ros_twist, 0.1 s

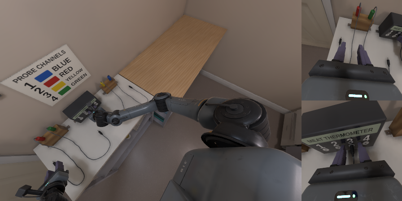R 682 -21 48, 83 -1 -55, -1 -100 0, 38. L 534 289 129, 81 0 -59, 0 -100 0, 37. Base. Camera 196 -51 722, 26 -36 -90, -81 -58 0

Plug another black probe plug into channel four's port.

right_twist: {linear: {x: -0.049, y: 0.002, z: 0.040}, angular: {x: 0.00, y: 0.00, z: 0.00}}
right_gripper: {position: 0.038}
left_twist: {linear: {x: 0.000, y: 0.000, z: 0.000}, angular: {x: 0.00, y: 0.00, z: 0.00}}
left_gripper: {position: 0.037}
cmd_vel: {linear: {x: 0.000, y: 0.000}, angular: {z: 0.00}}
